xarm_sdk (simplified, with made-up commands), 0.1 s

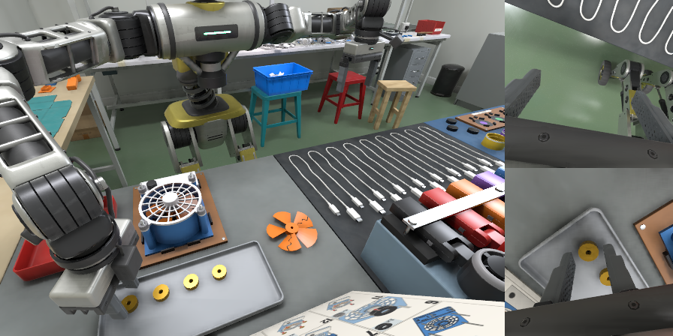R 534 -347 833, -1 0 -100, -88 48 1, 36. L 266 381 972, 0 0 -100, 0 -100 0, 110. Base. Camera 789 -259 1223, -70 38 -60, 47 88 0
right.set_servo_cartesian([534.0, -347.5, 833.1, 179.6, -0.1, -118.8])
right.set_gripper_position(275)
left.set_servo_cartesian([266.1, 381.2, 972.2, 180.0, -0.1, 0.0])
left.set_gripper_position(850)
base.move(0.0, 0.0, 0.0)

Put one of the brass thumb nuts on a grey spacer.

right.set_servo_cartesian([534.0, -347.5, 818.1, 179.6, -0.1, -118.8])
left.set_servo_cartesian([266.3, 380.9, 972.2, 180.0, -0.1, 0.0])
base.move(0.1, 0.0, 0.0)
